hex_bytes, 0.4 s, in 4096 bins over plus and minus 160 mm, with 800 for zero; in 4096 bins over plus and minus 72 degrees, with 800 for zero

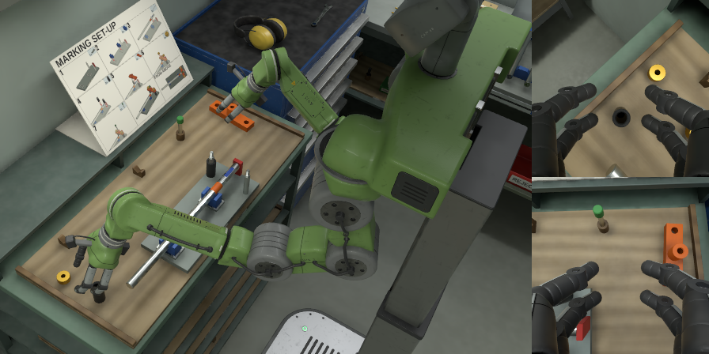R 5 1129 1249, -43 86 26, 51 0 86, 43, tips 18 -30 147, 18 30 147, -18 30 147, -18 -30 147. L -300 1188 710, -45 89 -11, -25 -1 97, 49, tips 19 33 146, 18 -33 147, -18 -33 146, -18 32 146. Base. Camera 1315, 7 75 66, 100 -10 0

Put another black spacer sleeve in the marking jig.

7FF806801800800800A888008008008008008008008008008008008007917F68D88008008009C4800800800800800800800800800800800800800800800
